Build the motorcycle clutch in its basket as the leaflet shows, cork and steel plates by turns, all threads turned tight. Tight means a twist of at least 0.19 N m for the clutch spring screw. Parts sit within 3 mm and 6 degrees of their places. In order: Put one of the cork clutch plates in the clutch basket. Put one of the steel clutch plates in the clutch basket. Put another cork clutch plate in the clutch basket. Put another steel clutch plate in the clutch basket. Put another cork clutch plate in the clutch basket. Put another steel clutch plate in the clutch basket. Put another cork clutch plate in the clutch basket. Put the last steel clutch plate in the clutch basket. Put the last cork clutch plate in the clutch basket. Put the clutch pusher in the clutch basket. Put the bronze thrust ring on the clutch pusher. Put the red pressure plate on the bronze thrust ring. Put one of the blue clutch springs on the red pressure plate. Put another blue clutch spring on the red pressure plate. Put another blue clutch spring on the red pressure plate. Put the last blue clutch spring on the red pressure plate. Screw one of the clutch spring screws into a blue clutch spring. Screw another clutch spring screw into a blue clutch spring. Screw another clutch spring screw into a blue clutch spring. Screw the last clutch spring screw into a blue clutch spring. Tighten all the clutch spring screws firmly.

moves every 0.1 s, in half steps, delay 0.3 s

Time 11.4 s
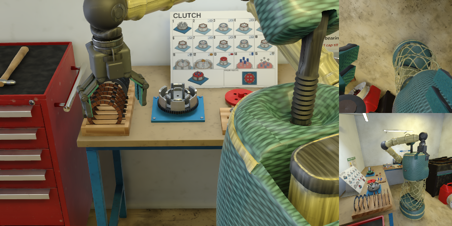C532 R463635479500600500593500536112e548589563

hold
R500496500
R500488500e500488500
R500476500e500474500
R500466500e500464500
R501458498e500460500
R500448500e501454498
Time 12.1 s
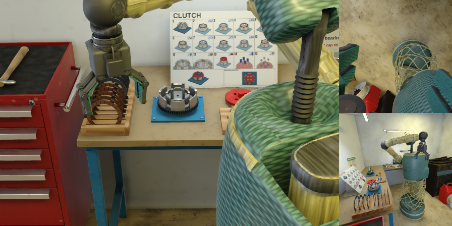C532 R463633479500600500593500536112e549588563

R500448500e501454498
R500456500e500458500
R500460500e500460500
R500460500e500460500
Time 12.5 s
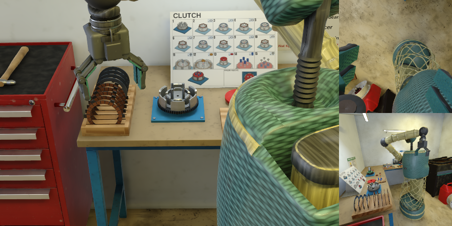C532 R463622479499600500593500536112e549579563

R500460500e500460500
R501460498e500460500
R500460500e500460500
R500460500e500460500
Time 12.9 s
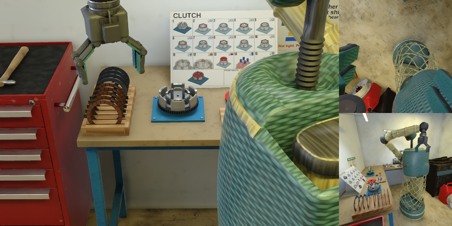C532 R463613479500600500593500536112e549570563

R500460500e500460500
R500462500e500460500
R500462500e500460500
R500460500e500460500
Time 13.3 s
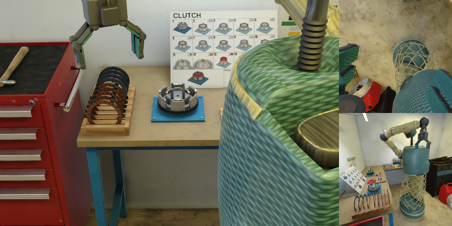C532 R463604479500600500593500536112e549561563

R501460498e500460500
R501462498e498462499
R500470500e497466501
R500482500e499474504
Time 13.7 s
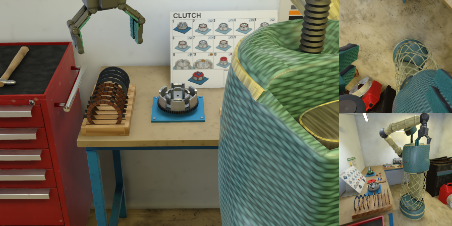C532 R463596479499600500593500536112e549552563

R500494500
hold
R500498500
hold
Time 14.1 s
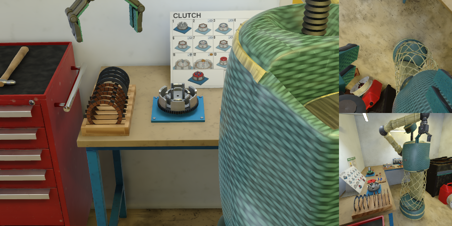C532 R464590479500600500593500536112e549545563

hold
B499500500
B490500500
B476500500
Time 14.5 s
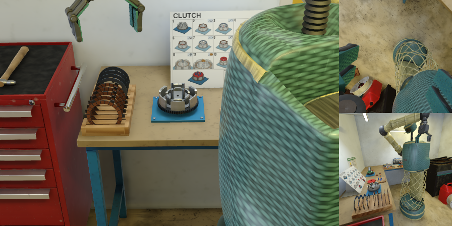C532 R464590479500600500593500536112e549544563

B462500500
B452500500
B447500500
B447500500
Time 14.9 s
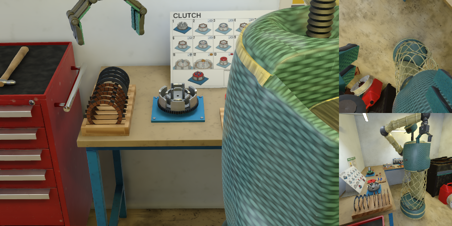C532 R466590474500600500593500536112e550545559

B453500500
B463500500
B478500500
B492500502
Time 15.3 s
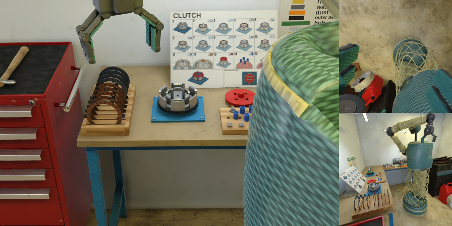C532 R474590451499600501593500536112e558544538

B499500508
B500500518
B500500529
R499498491 B500500539
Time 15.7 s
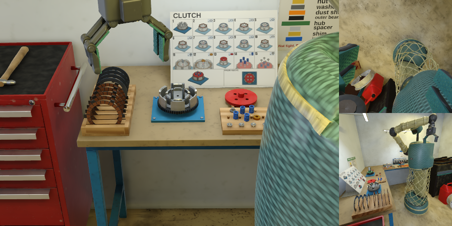C532 R477590443499600501593500537112e562544528

R497500497 B501500548
B501500557
B500500563
B500500569
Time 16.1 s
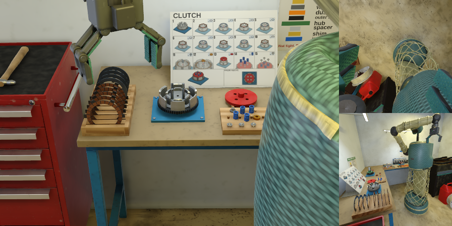C532 R474590432499600500589500546112e552544526

B500500574
B500500577
R500500500 B500500578
B500500578
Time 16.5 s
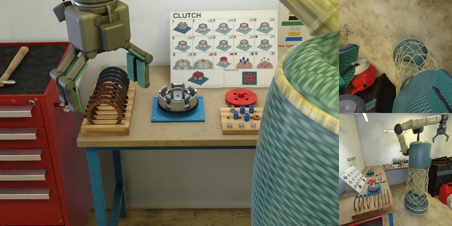C532 R470590411499600500578500563112e529544518

B500500576
B500500573
B500500569
B500500563
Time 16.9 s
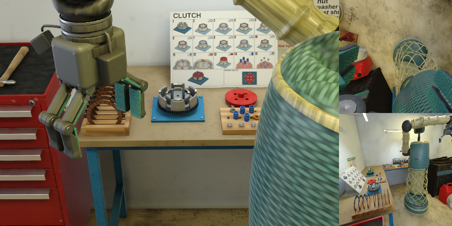C532 R472590384499600500561500579112e504544503

R500500500 B500500555
B500500547
B500500538
B500500528
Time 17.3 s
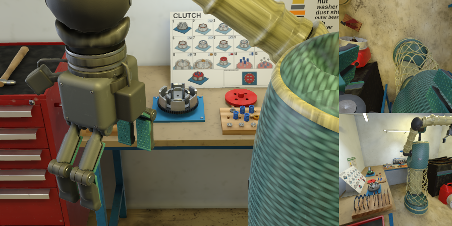C532 R478590363499600500543500590112e485544484

R499500503 B500500517
hold
hold
R501498502
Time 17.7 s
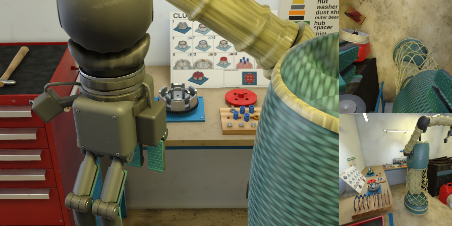C532 R483590353499600500534500594112e476544472

hold
hold
hold
hold
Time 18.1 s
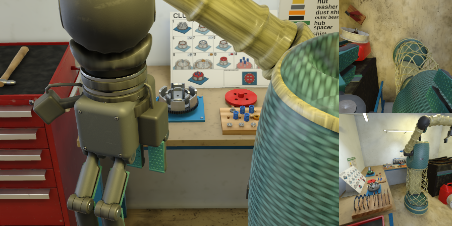C532 R483590352499600500533500594112e475544471

E492500
E470499
E437497
E404495
E380494
E369494
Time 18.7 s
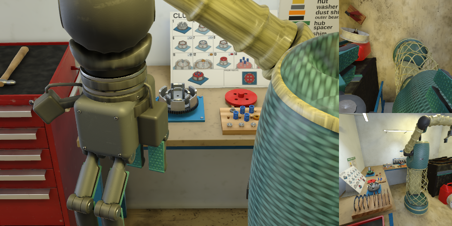C532 R483590352499600500533500594112e475544471

E375494
E396495
E430497
hold
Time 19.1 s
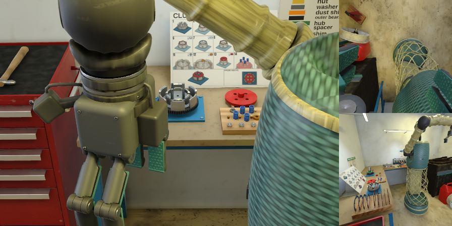C532 R483590352499600500533500594112e475544471

hold
hold
hold
hold
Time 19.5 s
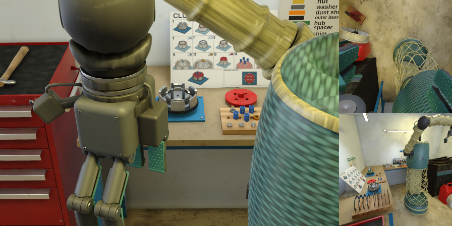C532 R483590352499600500533500594112e475544471

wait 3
R499500502
R497500503500502500500
R492500504
R490500505498504499500
R489500507497506501500
